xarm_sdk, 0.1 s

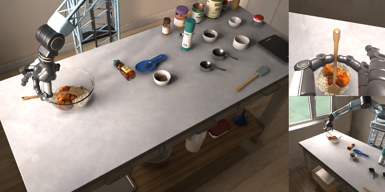R 635 -598 1032, 1 -38 -92, -100 -9 2, 5, tips 0 -18 159, 30 94 176, 0 10 161, -30 94 176. Camera 1563 -687 1959, -55 38 -74, 54 84 3
arm.set_servo_cartesian([635.0, -598.1, 1032.0, 178.6, -22.4, -84.1])
arm.set_gripper_position(27)
arm.move_thumb(0.0, -18.5, 158.9)
arm.move_index(30.3, 94.5, 176.4)
arm.move_middle(0.0, 9.7, 161.3)
arm.move_ring(-30.3, 94.4, 176.2)

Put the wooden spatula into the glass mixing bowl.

arm.set_gripper_position(71)
arm.move_thumb(0.0, -22.5, 158.4)
arm.move_index(30.3, 108.5, 169.3)
arm.move_middle(0.0, 15.7, 160.8)
arm.move_ring(-30.3, 107.4, 169.7)
